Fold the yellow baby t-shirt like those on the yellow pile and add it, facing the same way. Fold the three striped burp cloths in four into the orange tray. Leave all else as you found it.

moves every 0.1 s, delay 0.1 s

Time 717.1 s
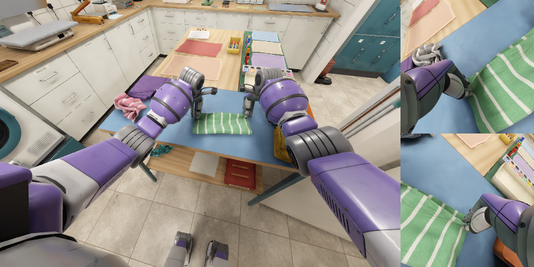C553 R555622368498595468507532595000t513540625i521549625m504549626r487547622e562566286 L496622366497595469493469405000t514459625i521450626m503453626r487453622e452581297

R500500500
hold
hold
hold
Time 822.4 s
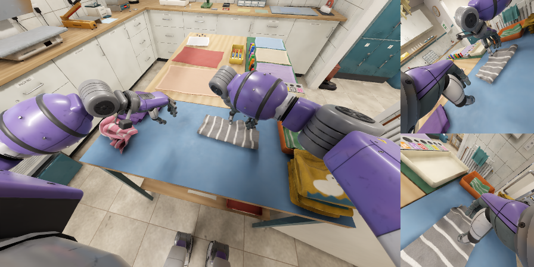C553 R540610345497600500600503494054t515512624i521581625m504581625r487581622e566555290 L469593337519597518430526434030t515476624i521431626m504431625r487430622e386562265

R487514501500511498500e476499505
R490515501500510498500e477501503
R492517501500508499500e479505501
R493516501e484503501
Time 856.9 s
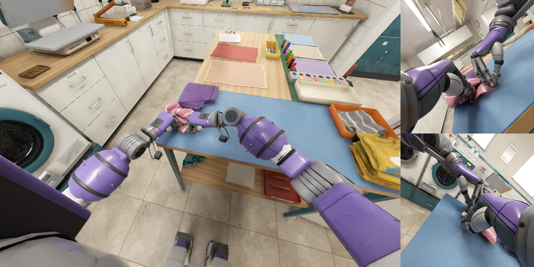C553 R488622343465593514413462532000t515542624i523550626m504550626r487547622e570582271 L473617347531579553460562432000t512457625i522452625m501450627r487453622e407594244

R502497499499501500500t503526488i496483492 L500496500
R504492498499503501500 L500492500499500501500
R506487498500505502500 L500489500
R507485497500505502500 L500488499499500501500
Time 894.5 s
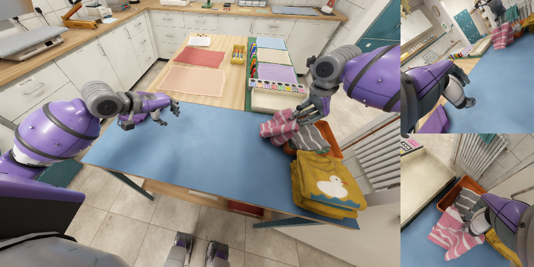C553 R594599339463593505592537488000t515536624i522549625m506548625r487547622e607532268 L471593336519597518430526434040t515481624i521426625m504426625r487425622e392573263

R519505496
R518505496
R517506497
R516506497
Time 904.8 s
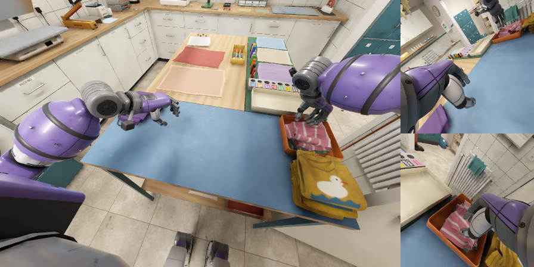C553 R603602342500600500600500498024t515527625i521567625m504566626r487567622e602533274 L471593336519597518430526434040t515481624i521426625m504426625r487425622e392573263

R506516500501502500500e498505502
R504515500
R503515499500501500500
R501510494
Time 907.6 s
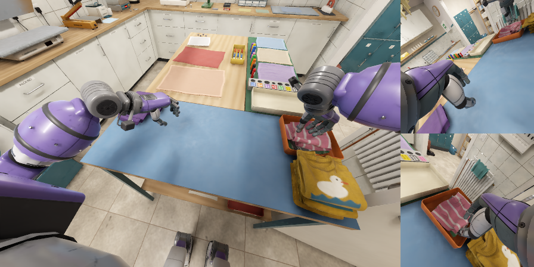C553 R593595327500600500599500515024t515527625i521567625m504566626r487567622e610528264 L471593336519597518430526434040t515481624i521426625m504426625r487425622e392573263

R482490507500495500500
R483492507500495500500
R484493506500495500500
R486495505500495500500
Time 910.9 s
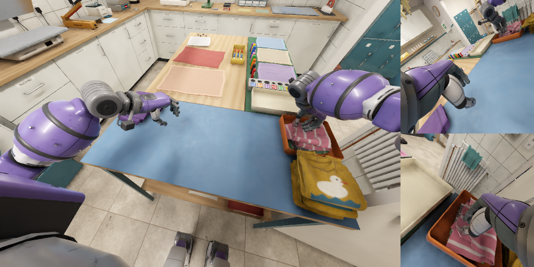C553 R610614346500600500599500486014t515532624i521562625m504561626r487562622e595540279 L471593336519597518430526434040t515481624i521426625m504426625r487425622e392573263

R505500499t500484500i500515500m500515500r500514500
R504500499t500482500i500517500m500517500r500517500
R503500500t500482500i500518500m500518500r500518500
R503500500t500482500i500517500m500518500r500517500
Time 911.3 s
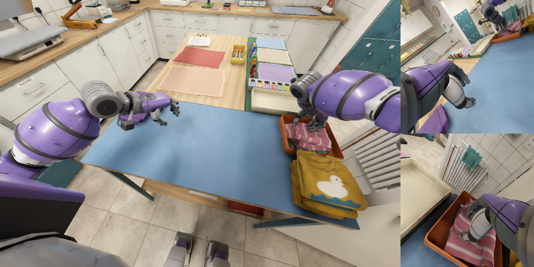C553 R612614346500600500599500486056t515511625i521583626m504582626r487583622e595540278 L471593336519597518430526434040t515481624i521426625m504426625r487425622e392573263

R503500500i500512500r500512500
R504500499
R503500499
R503500499
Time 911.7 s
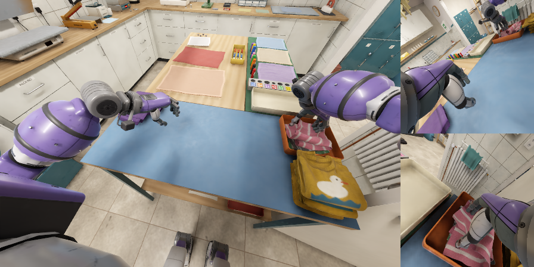C553 R613614345500600500599500486080t515499625i521594626m504594626r487594622e596540278 L471593336519597518430526434040t515481624i521426625m504426625r487425622e392573263

R503500500
R504500500
R503500500
R503500499
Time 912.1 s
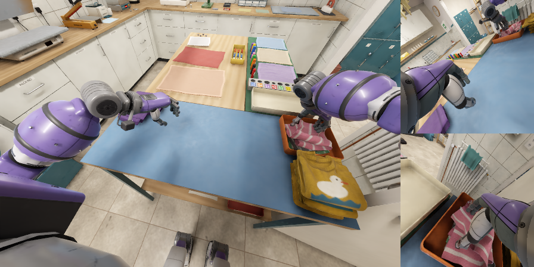C553 R615614345500600500599500486080t515499625i521594626m504594626r487595622e596540278 L471593336519597518430526434040t515481624i521426625m504426625r487425622e392573263

R503500499
R504500499
R504500500
R503500500
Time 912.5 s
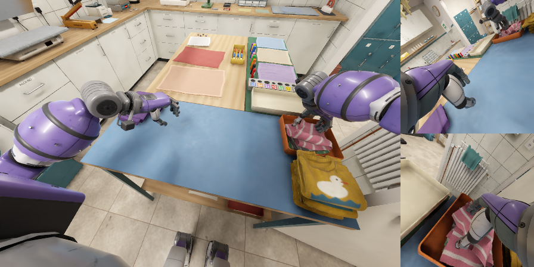C553 R616614345500600500599500486080t515499625i521594626m504594626r487595622e596540277 L471593336519597518430526434040t515481624i521426625m504426625r487425622e392573263

R503500500
R504500499
R504500499
R503500499
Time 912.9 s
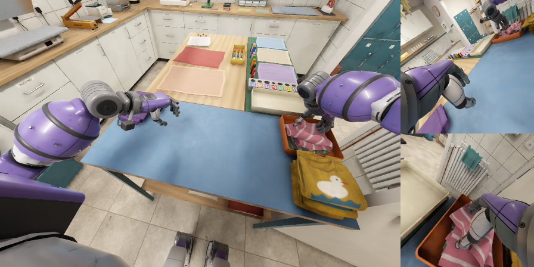C553 R618614345500600500599500486080t515499625i521594626m504594626r487595622e597540277 L471593336519597518430526434040t515481624i521426625m504426625r487425622e392573263

hold
R501500500
hold
hold
hold
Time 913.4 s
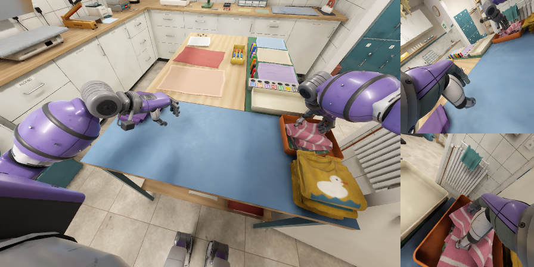C553 R618614345500600500599500486080t515499625i521594626m504594626r487595622e597540277 L471593336519597518430526434040t515481624i521426625m504426625r487425622e392573263

R499493500500498500500
R497485500500496500500
R495480500500494500500
R493479499500494500500
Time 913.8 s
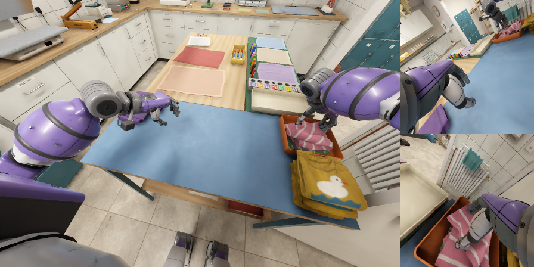C553 R617609345500600500600500491080t515499625i521594626m504594626r487595622e599538275 L471593336519597518430526434040t515481624i521426625m504426625r487425622e392573263

R489478499500494500500e508484494
R485478498500495500500e506484495
R480479498500494501500
R477480498500494501500
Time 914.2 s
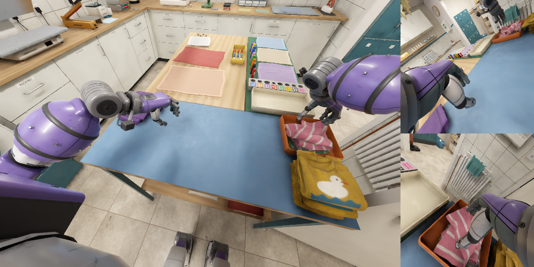C553 R612600344501600500600499499080t515499625i521594626m504594626r487595622e602533273 L471593336519597518430526434040t515481624i521426625m504426625r487425622e392573263

R475484497500495500500
R473486497500495500500
R471488496499494500500
R470489497499494500500
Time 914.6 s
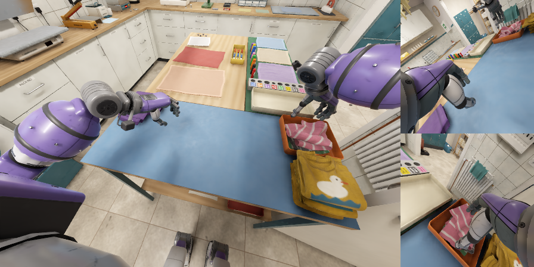C553 R601594343500600501600500507080t515499625i521594626m504594626r487595622e603529272 L471593336519597518430526434040t515481624i521426625m504426625r487425622e392573263

R470491497500495500500e496492504
R471493496500495501500e495492505
R472495496500494501500
R473495497500494500500
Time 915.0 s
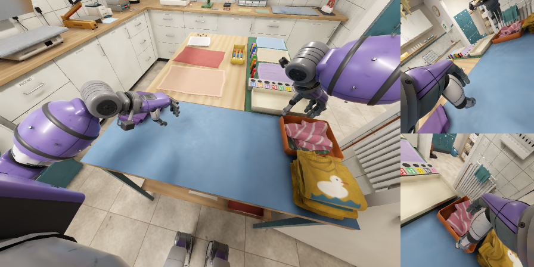C553 R587590341500600501599500516080t515499625i521594626m504594626r487595622e601526274 L471593336519597518430526434040t515481624i521426625m504426625r487425622e392573263

R474497497499494500500
R476497497499494500500
R480498497500495500500
R483499498500495500500
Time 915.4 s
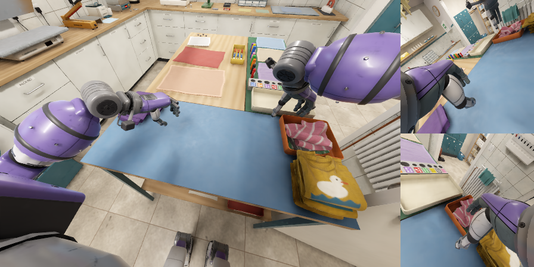C553 R577588340501600500597499525080t515499625i521594626m504594626r487595622e599525276 L471593336519597518430526434040t515481624i521426625m504426625r487425622e392573263

R489499499
hold
R500500500
hold
R502501500500499501500t500502500i500498500m500498500r500498500
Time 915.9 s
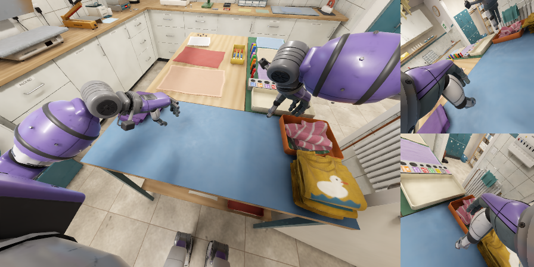C553 R574588339501600500596499527080t515499625i521594626m504594626r487595622e598525277 L471593336519597518430526434040t515481624i521426625m504426625r487425622e392573263

R506501500500496501500t500507500i500492500m500492500r500492500
R511501499500493500500t500511500i500489500m500489500r500489500
R514501498500491499500t500511500i500489500m500488500r500489500
R516502497500491500500t500510500i500489500m500488500r500488500e513497486
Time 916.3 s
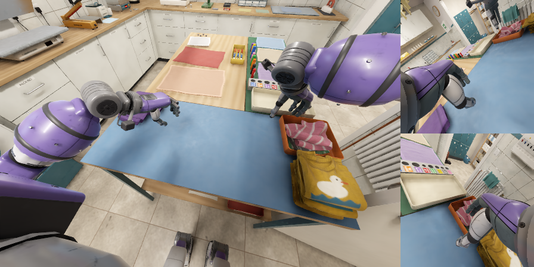C553 R577589339500600500594500534063t515507625i521585626m504586626r487586622e602525273 L471593336519597518430526434040t515481624i521426625m504426625r487425622e392573263

R517503498500491500500t500510500i500489500m500489500r500489500e514497484
R519504498500491500500t500509500i500495500m500494500r500495500e514499484
R520506498500491500500t500499500m500499500r500496500
R520507497500491500500t500505499i500494499m500496499
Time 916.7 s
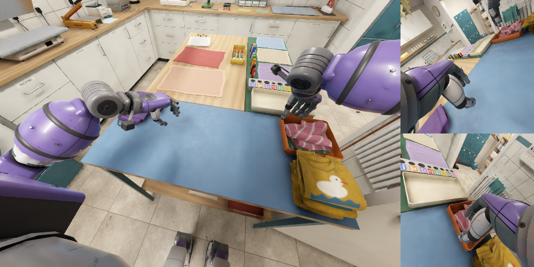C553 R585590338500600500589500546041t515518625i521575626m504574626r487575622e608525267 L471593336519597518430526434040t515481624i521426625m504426625r487425622e392573263

R520507497500491500500t500501500i500497500m500498500
R521510497500491500500t500505499i500497499m500498499
R521512498500491500500t501513498i499494499m500496499
R520514498500491500500t500501500i500501500m500501500
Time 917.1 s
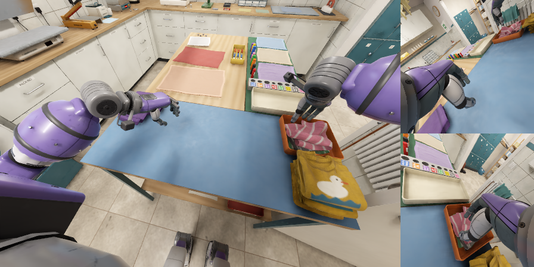C553 R593594337500600500582500558035t515521624i521571625m504572625r487573622e613527260 L471593336519597518430526434040t515481624i521426625m504426625r487425622e392573263

R518515498501491500500m500501501
R516516498501491500500
R514518498500491500500e505504490
R512519498500491500500
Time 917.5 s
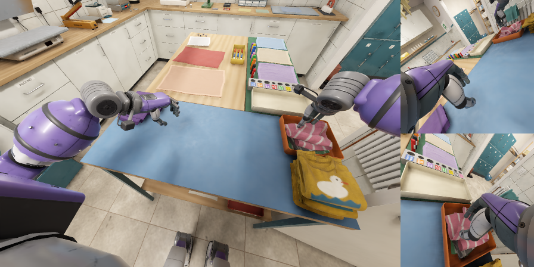C553 R600599336500600500574500567035t515522624i521572625m504572626r487573622e615529255 L471593336519597518430526434040t515481624i521426625m504426625r487425622e392573263

R509519499500493500500
R507519499
R505517500
R504517499
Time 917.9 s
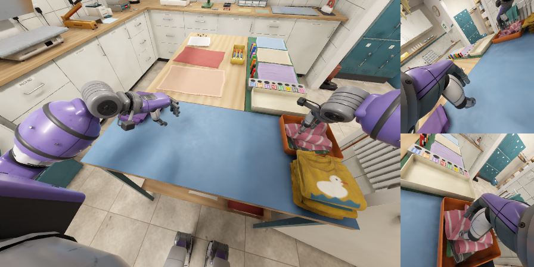C553 R605609336500600500567500574036t515521624i521572625m504572626r487573622e616533253 L471593336519597518430526434040t515481624i521426625m504426625r487425622e392573263

R502515499
R502513500
R501508500
hold
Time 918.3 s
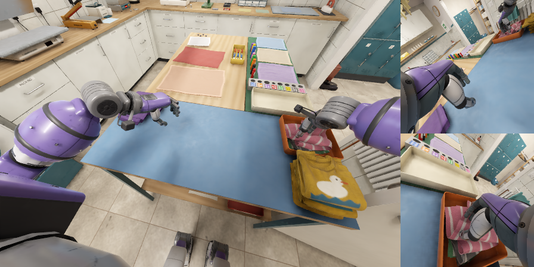C553 R606614336500600500567500574036t515521624i521572625m504572626r487573622e616535254 L471593336519597518430526434040t515481624i521426625m504426625r487425622e392573263

hold
hold
R499501499t500505500i500496500m500494500r500494500
R498502498
R498502497t500505500i500496500m500494499r500494500
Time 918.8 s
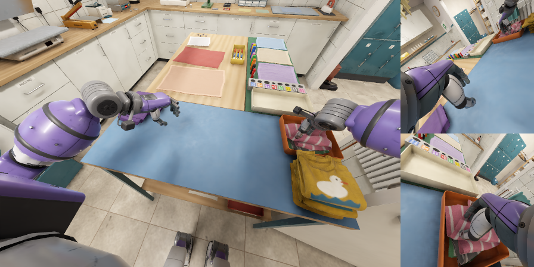C553 R605615336500600500567500574031t515523624i521570625m504569626r487570622e616535254 L471593336519597518430526434040t515481624i521426625m504426625r487425622e392573263

R498500497500499500500t500504500i500496500m500494499r500494500
R498500497t500504500i500496500m500495500r500494500
R498500498t500504500i500496500m500496500r500494500
R498500498t500504500i500495500m500495500r500494500
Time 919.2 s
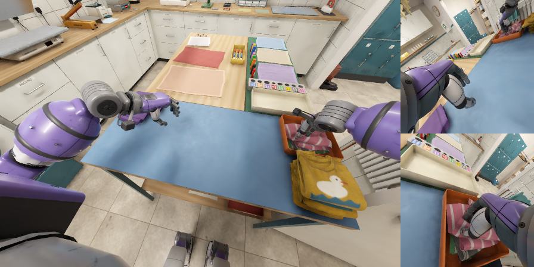C553 R604615334500600500567500574019t515529624i521565625m504562625r487561622e616535253 L471593336519597518430526434040t515481624i521426625m504426625r487425622e392573263

R497500498t500504500m500495500r500494500
R498500497t500504500i500495500m500495500r500494499
R498500497t500504500i500495500m500495500r500494499
R498500497t500504500i500495500m500495500r500494500
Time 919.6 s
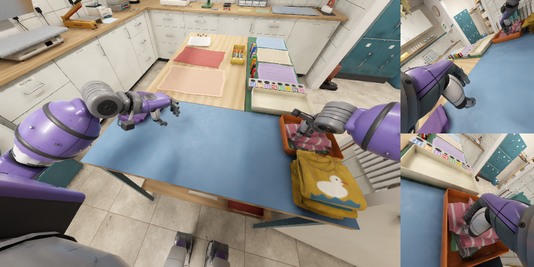C553 R603615333500600500567500574008t515534624i521559625m504556625r487554621e617536252 L471593336519597518430526434040t515481624i521426625m504426625r487425622e392573263

R498500498t500505500i500495500m500495500r500495500
Rt500505500i500495500m500495500r500495500
R499500500t499505500i500495500m500495500
Rt499506500i500494500m500494500
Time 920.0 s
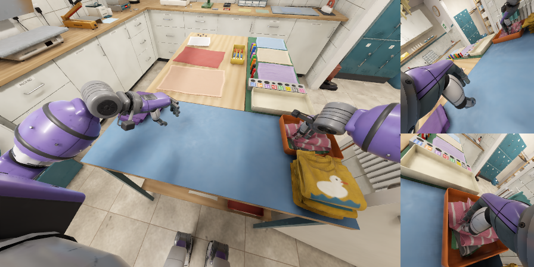C553 R603615333500600500567500574001t515537625i521555626m504551626r487548622e617536252 L471593336519597518430526434040t515481624i521426625m504426625r487425622e392573263

Rt500507500i500493499m500495499
Rt500505498i499494498m500497498
Rt501515495i499491497m500494497
Rt502524491i498487495m501491495
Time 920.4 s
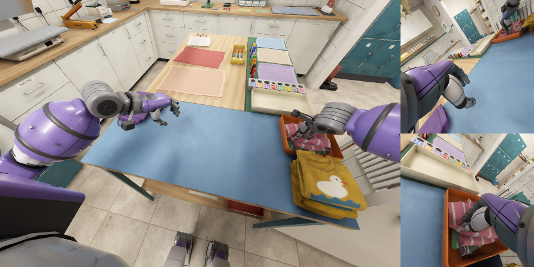C553 R603615333500600500567500574000t515536626i521551626m504550627r487547622e617536252 L471593336519597518430526434040t515481624i521426625m504426625r487425622e392573263

Rt503530489i498485494m501490495
hold
hold
hold
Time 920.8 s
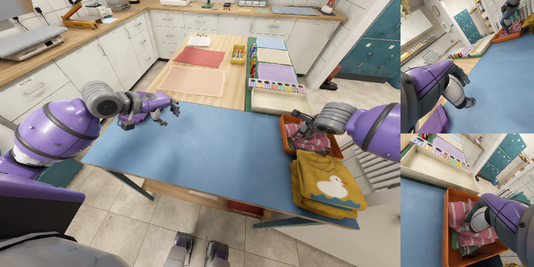C553 R603615333500600500567500574000t513537626i517552626m503550627r487547622e617536252 L471593336519597518430526434040t515481624i521426625m504426625r487425622e392573263

hold
R500498499500498500500
R499496499501496500500e502495496
R499494499501494500500
R498493498501494499500
R497493497501494499500
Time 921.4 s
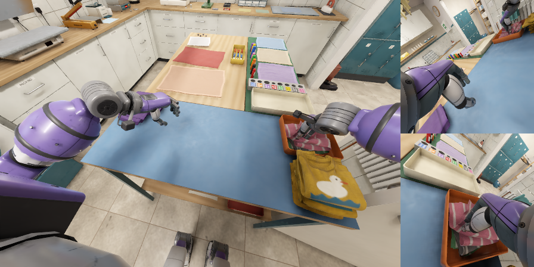C553 R602614333500600501563499578000t513537626i517552626m503550627r487547622e617534251 L471593336519597518430526434040t515481624i521426625m504426625r487425622e392573263

R497492497501494500500
R497492496501494500500
R496493495501495500500
R495494494501495499500
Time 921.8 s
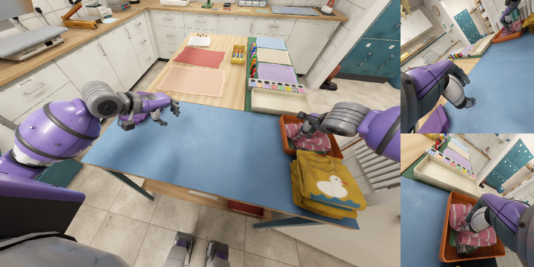C553 R601611331501600502556497583000t513537626i517552626m503550627r487547622e619533247 L471594336519597518430526434040t515481624i521426625m504426625r487425622e392573263

R495495494501494499500
R495497493500494500500
R495498492500494500500
R495499491501494500500
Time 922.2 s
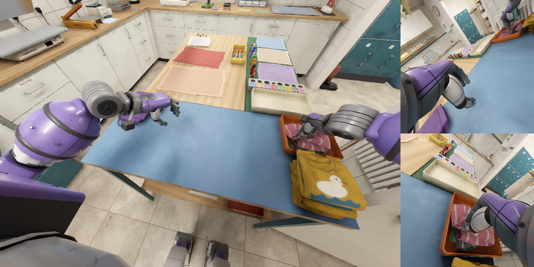C553 R599608328502600504548496588000t513537626i517552626m503550627r487547622e621532242 L471594336519597518430526434040t515481624i521426625m504426625r487425622e392573263

R494501492501494500500
R496503492501495499500
R496504493501494499500
R498504494501494500500
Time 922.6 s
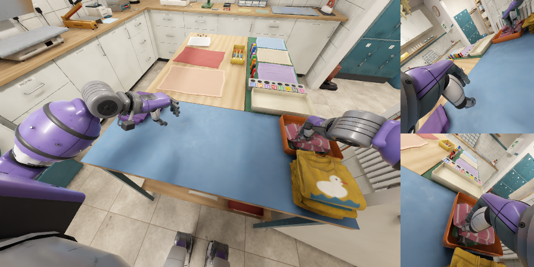C553 R597609325502600505541494591000t513537626i517552626m503550627r487547622e621533240 L471594336519597518430526434040t515481624i521426625m504426625r487425622e392573263

R498505494501495500500
R499505495500497500500
R500504497
R500503499
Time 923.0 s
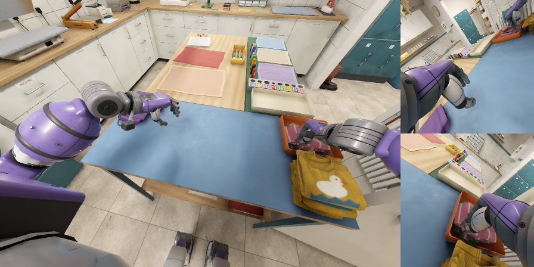C553 R596611323502600506534493594000t513537626i517552626m503550627r487547622e622534237 L471594336519597518430526434040t515481624i521426625m504426625r487425622e392573263

hold
hold
hold
R502499501501500500500
R504498502
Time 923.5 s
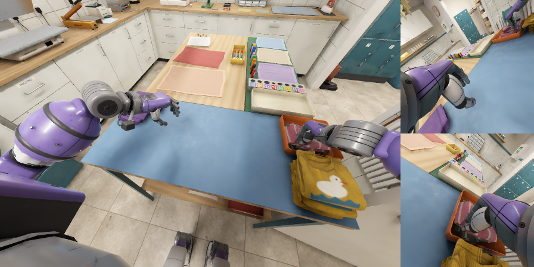C553 R596611322502600506534493594000t513537626i517552626m503550627r487547622e622534237 L471594336519597518430526434040t515481624i521426625m504426625r487425622e392573263

R505498503501500499500
R505498504
R505499505501500499500
R505500505
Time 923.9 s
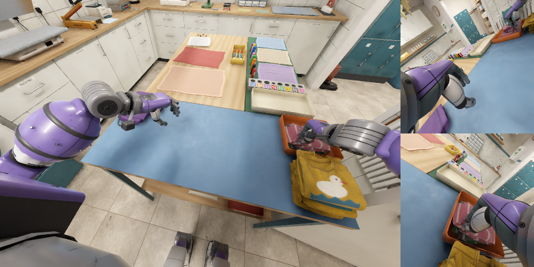C553 R598611324503600508534492594000t513537626i517552626m503550627r487547622e622534237 L471594336519597518430526434040t515481624i521426625m504426625r487425622e392573263

R505502505501500500500
R505502504501500500500
R504503503501500500500
R503503503
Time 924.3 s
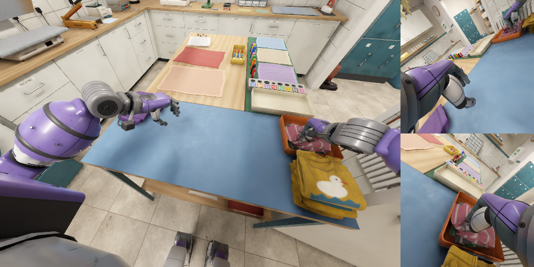C553 R600611326503600509534490593000t513537626i517552626m503550627r487547622e622534237 L471594336519597518430526434040t515481624i521426625m504426625r487425622e392573263

hold
hold
hold
hold
R501495500501502499500e500497501
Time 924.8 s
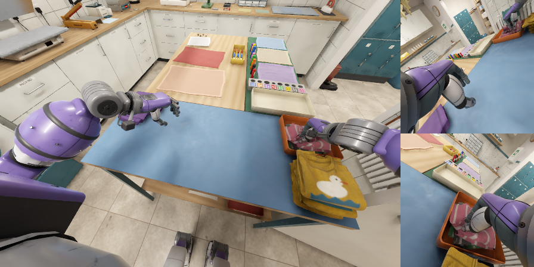C553 R601612326503599509534490593000t513537626i517552626m503550627r487547622e622534237 L471594336519597518430526434040t515481624i521426625m504426625r487425622e392573263

R502490500502503499500e501495498
R502486500502504499500e501495497
R502485499502504499500
R502484500502504499500
